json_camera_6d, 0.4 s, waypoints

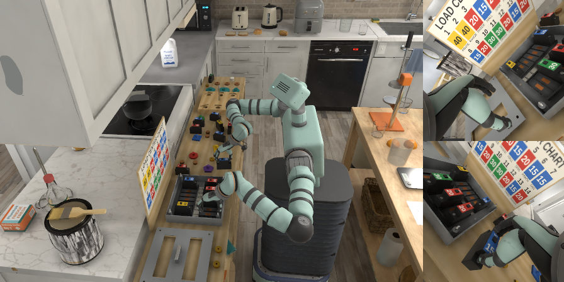R 63 99 1665, 3 81 59, -100 4 1, 43, tips 12 12 104, 17 67 105, 3 67 105. L -3 283 1351, 4 81 59, 99 5 -13, 60, tips 13 -3 104, 17 -75 105, 3 -75 105. Base. Camera 2012, -4 -81 -58
{"right": {"position": [0.063, 0.099, 1.665], "rotation": [0.015, 0.586, -0.810, -0.999, 0.036, 0.008], "gripper": 0.043, "thumb": [0.012, 0.012, 0.104], "index": [0.017, 0.067, 0.105], "middle": [0.003, 0.067, 0.105]}, "left": {"position": [-0.003, 0.283, 1.351], "rotation": [0.130, -0.585, 0.800, 0.991, 0.046, -0.127], "gripper": 0.060, "thumb": [0.013, -0.003, 0.104], "index": [0.017, -0.075, 0.105], "middle": [0.003, -0.075, 0.105]}, "base": [0.000, 0.000, 0.000]}

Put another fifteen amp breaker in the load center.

{"right": {"position": [0.023, 0.123, 1.590], "rotation": [-0.069, 0.587, -0.807, -0.997, -0.010, 0.078], "gripper": 0.028, "thumb": [0.014, 0.033, 0.100], "index": [0.017, 0.054, 0.103], "middle": [0.003, 0.060, 0.104]}, "left": {"position": [-0.004, 0.284, 1.351], "rotation": [0.130, -0.586, 0.800, 0.991, 0.046, -0.128], "gripper": 0.061, "thumb": [0.012, -0.002, 0.104], "index": [0.017, -0.075, 0.105], "middle": [0.003, -0.075, 0.105]}, "base": [0.000, 0.000, 0.000]}
